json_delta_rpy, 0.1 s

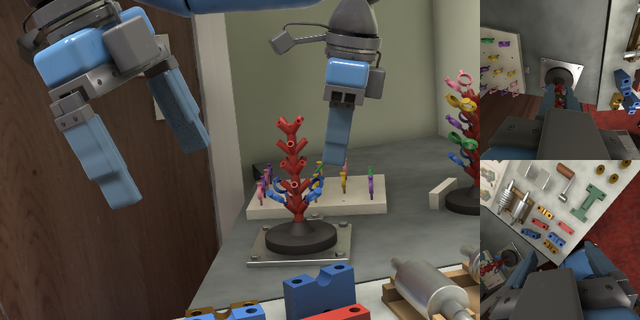R 433 -205 213, 34 1 -94, -46 -87 -18, 94. L 598 116 128, -22 3 -97, -12 -99 0, 22. Base. Camera 548 -781 350, -8 97 -24, 99 5 -11

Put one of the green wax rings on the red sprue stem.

{"left": {"position": {"x": -0.4, "y": -0.5, "z": 0.1}, "rotation": {"roll": 0.1, "pitch": 0.1, "yaw": 0.1}, "grip": 0.22}}
